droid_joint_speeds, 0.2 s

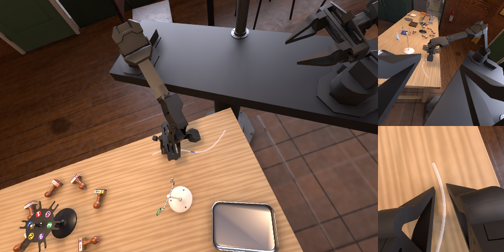R joints 48 50 64 -31 77 -65, 480 -155 812, 29 -44 -85, -83 -55 0, 20. L joints 54 -47 136 18 21 162, 224 201 1148, 45 -83 -33, -87 -49 2, 66. Camera 615 123 1495, -35 -28 -90, -33 93 -16

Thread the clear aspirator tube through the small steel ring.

[0.01, 0.00, 0.01, -0.02, -0.01, 0.00, 0.79, 0.00, 0.00, 0.00, 0.00, 0.00, 0.00, 0.00]
